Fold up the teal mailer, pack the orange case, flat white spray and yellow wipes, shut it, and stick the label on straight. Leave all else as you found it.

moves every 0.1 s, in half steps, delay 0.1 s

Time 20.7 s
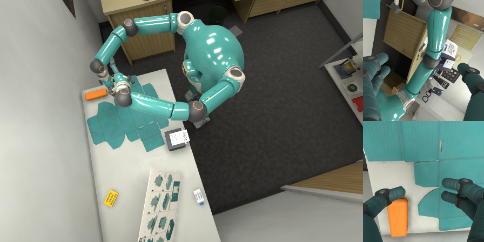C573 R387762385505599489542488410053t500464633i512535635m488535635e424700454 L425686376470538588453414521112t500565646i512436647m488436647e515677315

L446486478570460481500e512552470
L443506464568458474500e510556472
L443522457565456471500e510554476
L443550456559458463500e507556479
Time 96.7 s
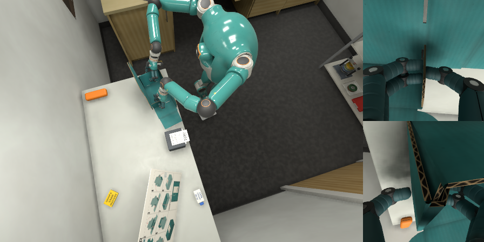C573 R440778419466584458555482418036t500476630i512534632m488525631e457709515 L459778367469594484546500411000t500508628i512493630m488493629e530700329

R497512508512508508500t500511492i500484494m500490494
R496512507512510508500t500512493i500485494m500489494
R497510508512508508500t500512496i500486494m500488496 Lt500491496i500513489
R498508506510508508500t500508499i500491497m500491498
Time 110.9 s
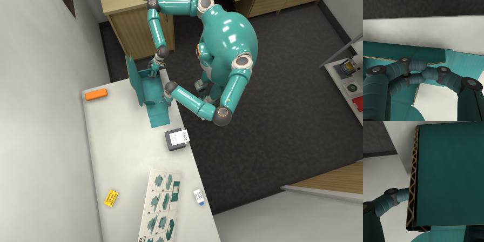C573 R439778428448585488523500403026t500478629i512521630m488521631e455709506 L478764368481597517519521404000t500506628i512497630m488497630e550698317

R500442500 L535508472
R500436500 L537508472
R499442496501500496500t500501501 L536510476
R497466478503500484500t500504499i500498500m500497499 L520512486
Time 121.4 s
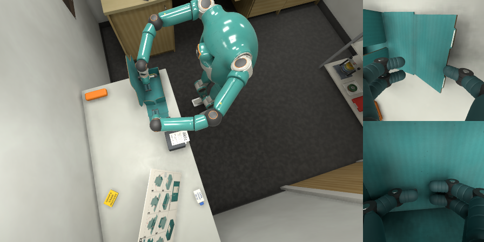C573 R436788406498600491524492403014t500484625i512515628m488516628e458717481 L459772340489591541522542412056t500538634i512465634m488465635e539710322

L494498517491502497500t500498500i500505496m500505496
L503526484t500497500i500501500m500501500
L507540467501500498500t500489497i500505500m500505500
L506538462500500500500t500485494i500507498m500508498
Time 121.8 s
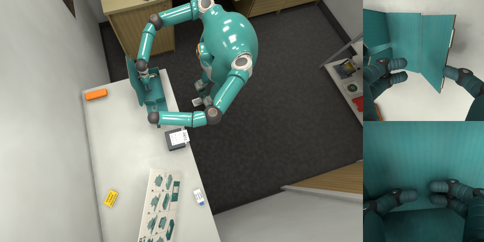C573 R436788406498600491524492403014t500484625i512515628m488516628e458717481 L460773340491593535522536409050t500536633i512468632m488468632e539711322

L506538462498500499500i500508497
L504540470496500499500t500491495i500508496m500508496
L499542489t500507501i500496500m500495500
L495536509i500494501m500494501
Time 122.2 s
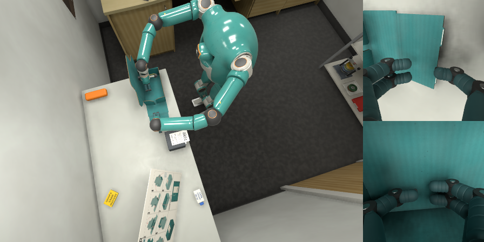C573 R436788406498600491524492403014t500484625i512515628m488516628e458717481 L461780334492594533522534409029t500522627i512476629m488476630e539714322

L494524525
L491506533
L494482536494500504500e509478492
L497464546490500509500t500497500e517464487
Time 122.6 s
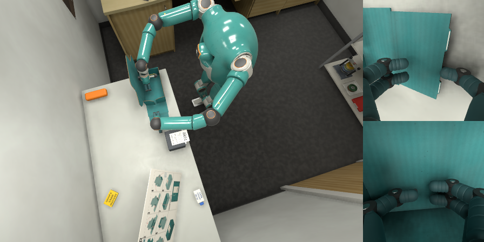C573 R436788406498600491524492403015t500484625i512515628m488516628e458717481 L460784337492594532523533408046t500534630i512471630m488471630e538716323

L494456555490500505500t500493499e506464496
R503524499 L488456561492502499500t500489499e487470508
L485462563494502498500t500487499e479476512
L484464560t500487499e481478513
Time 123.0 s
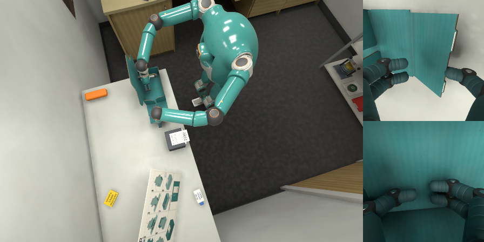C573 R436787406498600491524492403017t500482625i512516628m488517629e458717481 L460775345488596524522526406050t500538629i512471630m488471630e540708322

R503524499 L486452542499500502500
L488452540501500504500
L488456542503500505500
L487460544505500504500t500500499
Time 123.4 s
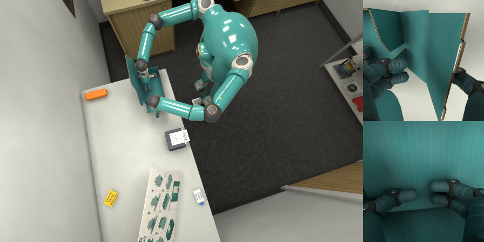C573 R436788406498600491524492403017t500482625i512516628m488517629e458717481 L457764358486596523521525405038t500526629i512471630m488471630e536702324

L486466548505500504500t500501500
L485472552505500504500t500502500
L483478556505500504500t500502500
L483484557505502504500t500502500
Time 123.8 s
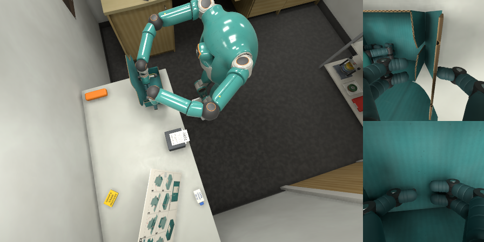C573 R436788406498600491524492403017t500482625i512516628m488517629e458717481 L454756369483595526520529406040t500528629i512471630m488471630e533700327

L483492557504502506500t500502500e480492516
L482498559504500506500t500502500
L484506560503500503500
L486512554503500503500
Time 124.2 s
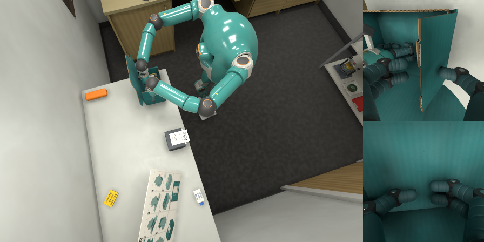C573 R436788406498600491524492403017t500482625i512516628m488517629e458717481 L451755382480594529518532407043t500531629i512471630m488471630e527700331

L488510534503500503500
L494506511
hold
hold
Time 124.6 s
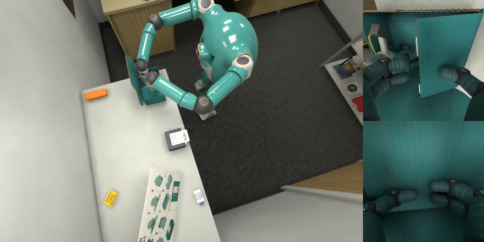C573 R436788406498600491524492403017t500482625i512516628m488517629e458717481 L449756388478593530518534407044t500532629i512471630m488471630e526701333

L503492472501500496500t500499501
L510482444500500494500
L514484429498500493500t500499501
L513492430497500495500e526488479
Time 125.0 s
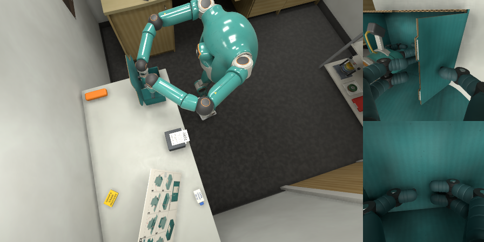C573 R436788406498600491524492403017t500482625i512516628m488517629e458717481 L451753381481594529518533407043t500531630i512471630m488471630e530700329

L513500430497500497500
L514504429494500498500
L514510429494498498500
L514514429
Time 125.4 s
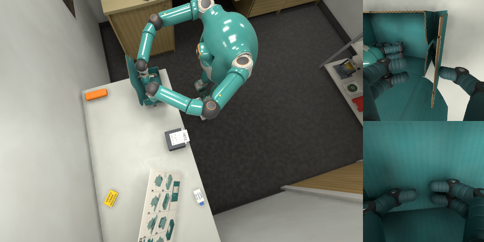C573 R436788406498600491524492403017t500482625i512516628m488517629e458717481 L455753366483595527519530406043t500531630i512471630m488471630e536699324

L514516427
L517516419501500504500t500500499e540504475
L516512408507502511500e553508469
L519508394513504517500e562518466
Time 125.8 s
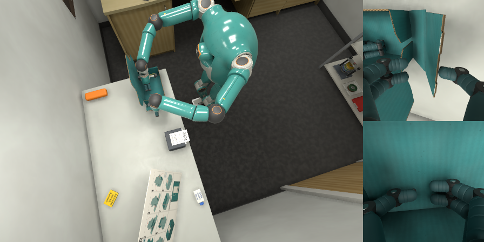C573 R436788406498600491524492403017t500482625i512516628m488517629e458717481 L459755349480594527518530407042t500530630i512471630m488471630e545700319

L520508391516504520500e561524470
L517508398516504520500e552522477
L508536444513504513500
L498564493506502506500
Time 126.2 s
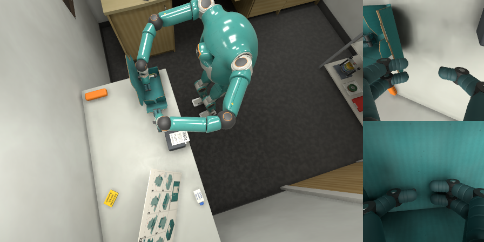C573 R436788406498600491524492403017t500482625i512516628m488517629e458717481 L463757328468587538511543410043t500530629i512471630m488471630e555706314

L489570528503500503500
L487562540
L490538528
hold
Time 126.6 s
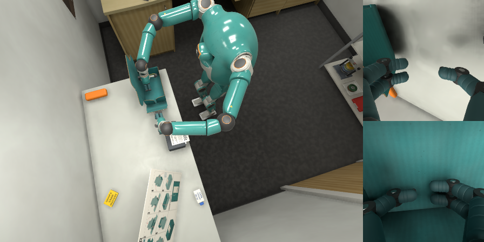C573 R436788406498600491524492403017t500482625i512516628m488517629e458717481 L461770333467585540509546411043t500530629i512471630m488471630e555712314

hold
L497502497500500500500
L496502501
L494492519499500504500
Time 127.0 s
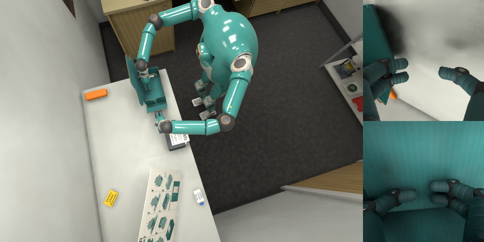C573 R436788406498600491524492403017t500482625i512516628m488517629e458717481 L461771334466585540509545411043t500530629i512471630m488471630e554712314

L491480539498498506500e505482497
L488474549498498506500e503478499
L488474549500500506500
L488474547499500508500
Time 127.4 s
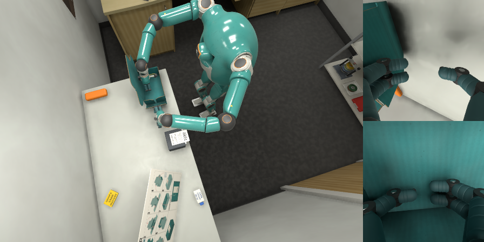C573 R436788406498600491524492403017t500482625i512516628m488517629e458717481 L459766343462584539508545411043t500530629i512471630m488471630e555709314

L487474546497498508500
L485482550497498508500
L484490554499500508500
L482494553499502510500
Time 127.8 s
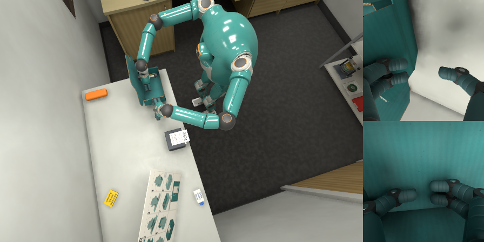C573 R436788406498600491524492403017t500482625i512516628m488517629e458717481 L456761355456582537506544410043t500530629i512471630m488471630e554707315

L482496553497500509500e483492507
L482504553497500509500e482494509
L483510551498500512500e482504509
L484520547498500512500e483510507
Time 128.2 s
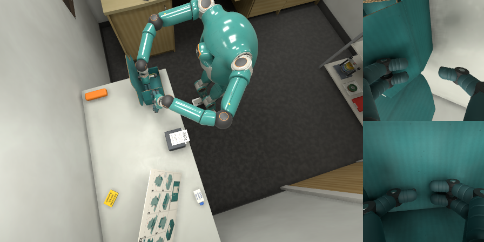C573 R436788406498600491524492403017t500482625i512516628m488517629e458717481 L453760366451579535502542409043t500530629i512471630m488471630e551706316

L487528544498500512500
L495532532
L504536518
L511544512i500496502
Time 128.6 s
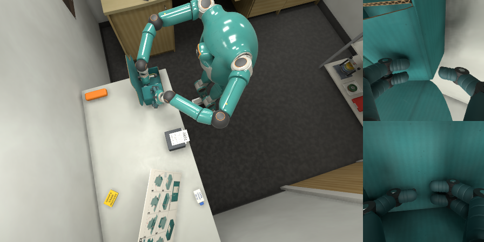C573 R436788406498600491524492403017t500482625i512516628m488517629e458717481 L452766374445576535500541409042t500530629i512473629m488471630e548710317

L511546510496500499500i500496503
L506544506489494496500i500497503
L497538503479488495500
L493534502473486493500
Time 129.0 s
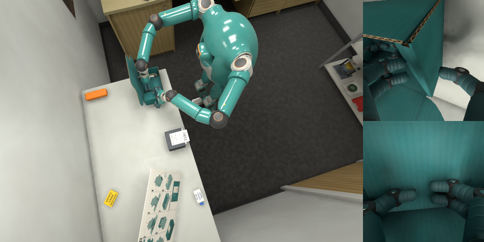C573 R436788406498600491524492403017t500482625i512516628m488517629e458717481 L453774377445580526504534406044t500530629i512467632m488471630e544713319

L494532500473484493500t500495500i500499500m500504500
L495524496477484494500t500489501i500501500m500511500
L498516493482488498500t500495499i500505499m500503499
L501512492485492499500t500492496i500511497m500506497
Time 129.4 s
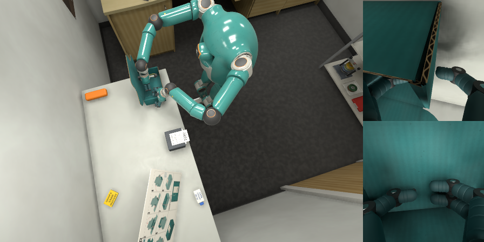C573 R436788406498600491524492403017t500482625i512516628m488517629e458717481 L453779376447584508515518403036t500524630i512466632m488475631e538714322

L501514490486492497500t500489493i500516495m500510495
L501514492486492497500t500488493i500515494m500512494
L501512492486492497500t500488495i500514493m500513495e484496511
L503512492486492497500t500490497i500512495m500512496
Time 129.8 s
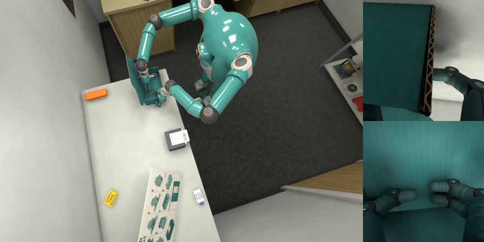C573 R436788406498600491524492403017t500482625i512516628m488517629e458717481 L453781375447585494521506403021t500516625i512477629m488480627e534714325

L504516489486492497500t500489496
Lt500489495i500513495m500513496
L504516489497498497500t500489494
L504514489
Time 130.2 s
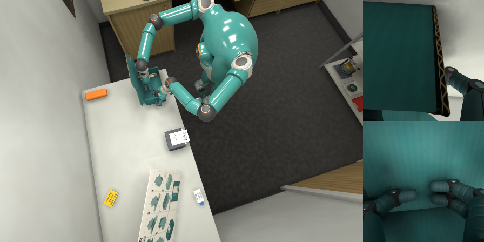C573 R436788406498600491524492403017t500483625i512517628m488517629e458717481 L453781375448584488525501403020t500515626i512476629m488480628e532713327

Lt500489493m500514495
L502512488
L502510488
hold
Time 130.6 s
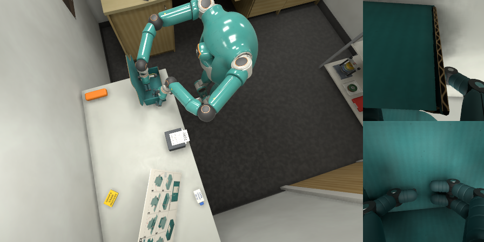C573 R436788406498600491524492403017t500483625i512517628m488517629e458717481 L453780374448584488525501403019t500515627i512477629m488480628e532713327

L501508490
hold
hold
Lt500487492i500513496m500515495
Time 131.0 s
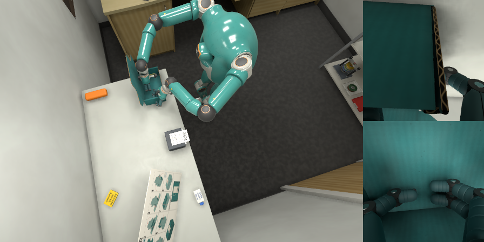C573 R436788406498600491524492403017t500483625i512517628m488517629e458717481 L454780374448584487525501403017t500514626i512479629m488482628e532713327

hold
hold
Lt500486491i500511496m500514495
hold
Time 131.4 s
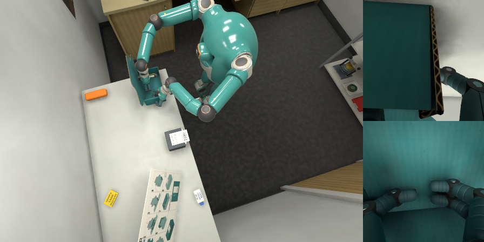C573 R436788406498600491524492403017t500483625i512517628m488517629e458717481 L454781373448584487525500403010t500512626i512484629m488485628e532713327

L501508496t500493496i500505499m500507498
Lt500502501i500497501m500498500
L500508500t500504501i500495501m500496500
L500510500t500506502i500494501m500495501
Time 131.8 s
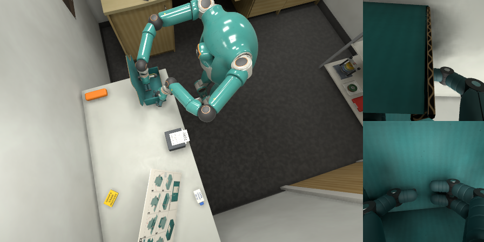C573 R436788406498600491524492403017t500483625i512516628m488517629e458717481 L454781373448585486525500403007t500510626i512486628m488486628e532713327

L498508499t500506502i500494500m500495500
Lt500507502i500497501m500496501
L496504499t500507502i500497501m500496502
Lt500495502i500503502m500502503
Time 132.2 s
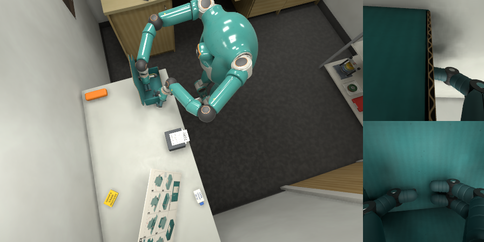C573 R436788406498600491524492403017t500483625i512516628m488517629e458717481 L454782373449585487525500403020t500518628i512480629m488481628e532714327

L498502499t500494501
Lt500494501i500504501m500504501
Lt500497500i500505500m500505500
Lt500498500i500505500m500505500
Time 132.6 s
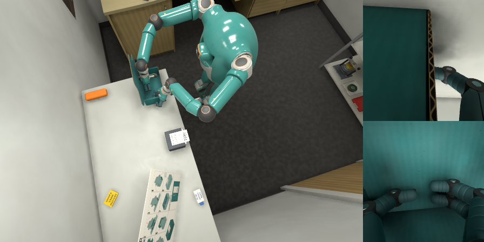C573 R436788406498600491524492403017t500483625i512516628m488517629e458717481 L454782373449585487525500403012t500513630i512483631m488484631e532714327

Li500505500m500505500
Lt500498500i500505500m500505500
Lt500497500i500500499m500500499
Lt500496496i500504497m500505497
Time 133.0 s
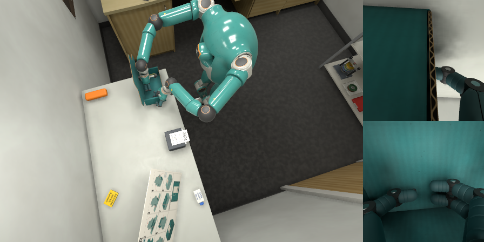C573 R436788406498600491524492403017t500483625i512516628m488517629e458717481 L454782373449585487525500403007t500512630i512487631m488488631e532714327

Lt500490492i500509494m500510494
Lt500485487i500515491m500515491
Lt500486490
Lt500485490i500514493m500515492
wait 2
L499500497t500485489i500514492
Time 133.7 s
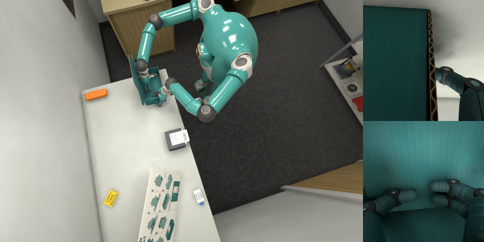C573 R436788406498600491524492403017t500483625i512516628m488517629e458717481 L454782373449585487525500403004t500510629i512489630m488489630e532714327

hold
L499498497
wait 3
L499496497
hold
hold
R501496503501498498500 L498496499
R501466504498496499500t500502505i500499503m500498502
R499438502494498500500t500504503i500497501m500496501
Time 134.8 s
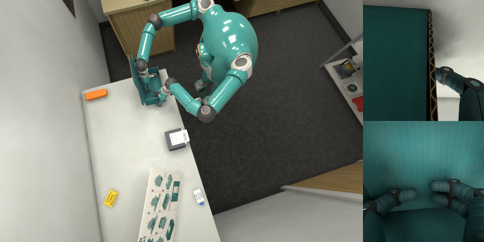C573 R436784406499600491526491404019t500481629i512518630m488518630e457716482 L454781373449585487525500403004t500510629i512489630m488489631e532713327

R501426498492500499500t500506500i500495500
R503426492492500499500t500505500i500495500m500495500
R501430485492498499500i500495500m500495500
R506442462494498498500t500503500i500495500m500495500e505470474
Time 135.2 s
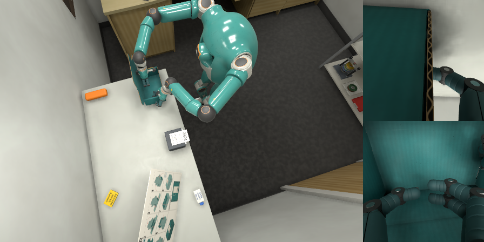C573 R436768404499599484527485405008t500488630i512513631m488513631e456709485 L454781373449585487525500403004t500510629i512489630m488489631e532713327

R512458439497500497500t500503500i500495500m500495500e513476443
R519480420t500503500i500495500m500495500e523488419
R519498412t500504500i500495500m500495500e531498407
R520508410503500499500t500504500i500496500m500496500e541504398
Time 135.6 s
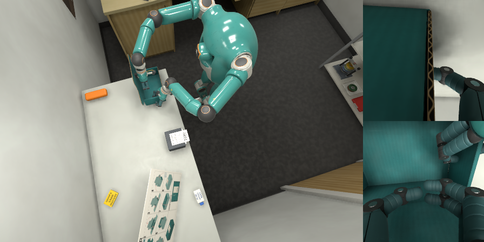C573 R440762388500599483526483405000t500491630i512507631m488507631e461705469 L454781373449585487525500403004t500510629i512489630m488489631e532713327

R517512417t500502498i500498499m500498499
R512522445t500509493i500492495m500492495
R505528479t500515488i500487491m500487491
R499524496t500516488i500486491m500486491
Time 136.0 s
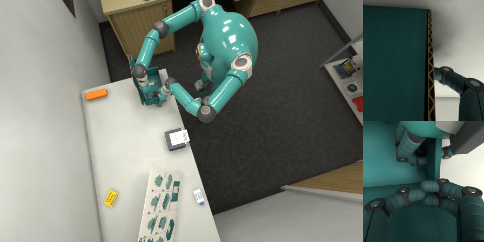C573 R443765375501599484526484405000t500495627i512503629m488503629e468706455 L454781373449585487525500403004t500510629i512489630m488489631e532713327

Rt500510493i500491495m500491495
Rt500505497i500495498m500495498
Rt500501500i500499500m500499500
Rt500498502i500501501m500501501 Lm500515490
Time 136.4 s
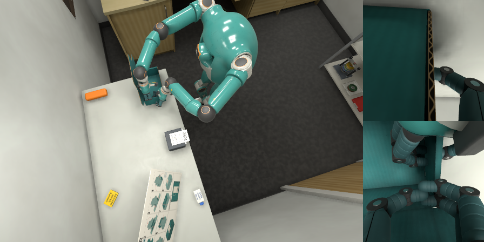C573 R442767375501599484526484405000t500497627i512501629m488502629e468708454 L454781373449585487525500403004t500510629i512489630m488489631e532713327

R500504500t500496502i500503502m500503502 Lt500488492i500512494m500513492
R500510500t500497501i500502501m500502501 L500502500t500491494i500509495m500510494
R502514501 Lt500494496i500507497m500508495
R502516501 Lt500495497i500505497m500506496
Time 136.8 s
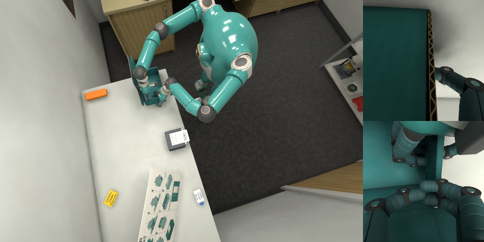C573 R442767375501599483526484405000t500494628i512503629m488503630e468709455 L454782373449585487525500403004t500510629i512489630m488489631e532713327

R500520500 L500500500t500496498i500504498m500505497
R500524500 L498500499t500497498i500503498
R499530502 L498502499t500497498m500504497
R499534502m500501501 Li500503499
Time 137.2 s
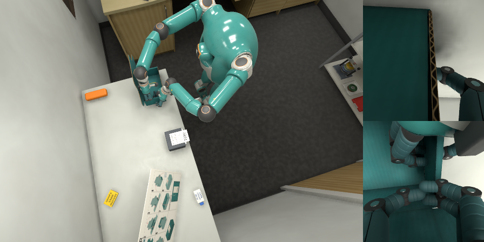C573 R443768375501598482526482405000t500494628i512502628m488503629e468709455 L454782373449585487525500403005t500511629i512489631m488489631e532714327

R499536502t500500501 L498502499t500498499i500502499m500503498
hold
Rm500501502
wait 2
R499498502 Lt500499499i500501499m500501499
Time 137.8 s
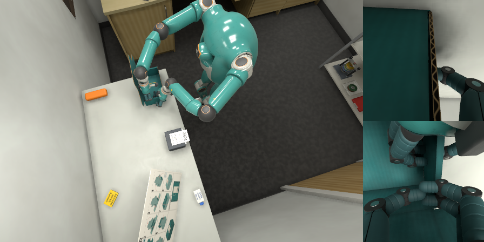C573 R443768375501598481526481405000t500494627i512502627m488503628e468710455 L454782373449585487525500403006t500512629i512489631m488489630e532714327

R498466506 Lt500499500i500501500m500501500
R501448528 Lt500501500i500498500m500498500
R505446561m500499500e464464570 Lt500503500i500497500m500497500
R505472590e457476597 Lt500504500i500496500m500496500
